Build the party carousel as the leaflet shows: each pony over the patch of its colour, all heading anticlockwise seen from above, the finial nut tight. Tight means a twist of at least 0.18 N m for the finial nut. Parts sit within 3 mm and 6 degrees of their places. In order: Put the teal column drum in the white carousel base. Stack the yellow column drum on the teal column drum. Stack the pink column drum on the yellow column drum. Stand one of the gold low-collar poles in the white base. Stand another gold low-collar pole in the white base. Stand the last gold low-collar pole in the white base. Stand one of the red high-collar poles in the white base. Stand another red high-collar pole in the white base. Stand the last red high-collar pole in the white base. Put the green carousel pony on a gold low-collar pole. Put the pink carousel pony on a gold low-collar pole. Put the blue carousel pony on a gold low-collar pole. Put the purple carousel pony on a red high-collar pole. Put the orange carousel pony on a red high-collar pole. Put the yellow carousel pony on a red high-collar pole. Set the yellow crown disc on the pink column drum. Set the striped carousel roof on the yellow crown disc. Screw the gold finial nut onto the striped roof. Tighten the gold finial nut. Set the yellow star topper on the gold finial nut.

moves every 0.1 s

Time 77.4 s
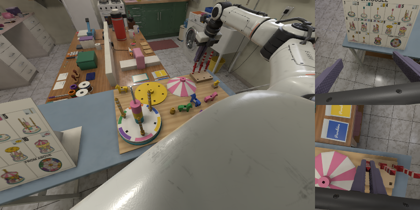C552 R563593417492597523595500531009e589533329 L389540200461576551579500561128e414551125 E463552

R500491500
R499480500e498490500
R496463498500499500500
R491449496
R480445490500498499500
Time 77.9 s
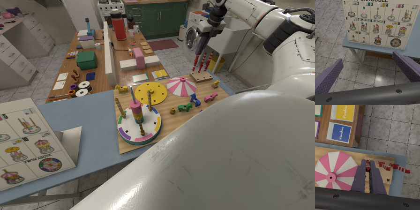C552 R561578416492597523595500532009e588528330 L389539200461576551579500561128e414551125 E463552

R468449485500497499500
R456458480499496500500
R449468476499495500500
R445476473500494500500e488488504
R443481472500494500500e486488504
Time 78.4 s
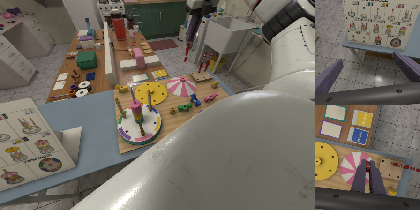C552 R537557404491597523592499540009e582521332 L389539200461576551579500561128e414551125 E463552

R443486471499494501500e483491506
R442489469499494501500e481491506
R444490466499494501500
R446489463499493500500
R449488459499493500500
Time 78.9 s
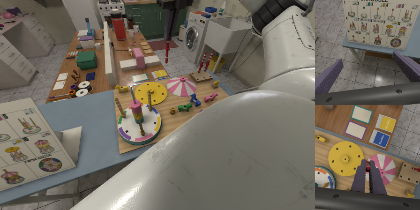C552 R507550387488597521587499550009e572516335 L389540200461576551579500561128e414551125 E463552

R452489456500494501500e479489503
R457489452500494501500e482488501
R460488449499493501500e481488500
R464489446499493500500e480488500
R468489444499493500500e480488499
